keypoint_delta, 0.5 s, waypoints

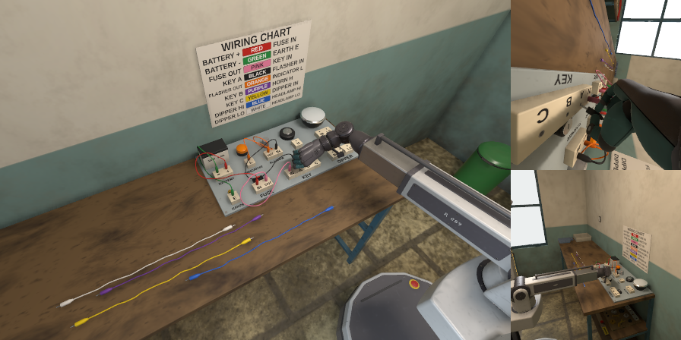R 130 777 708, -67 61 43, -53 0 -85, 0, tips 18 37 104, 19 56 103, 7 32 70, -8 29 64, -17 31 56. Base. Camera 841, -2 76 65, 100 3 0

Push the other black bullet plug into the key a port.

R509509499489486500489484500t500504497i500498499m500501507r499500504l500500506 B500500500
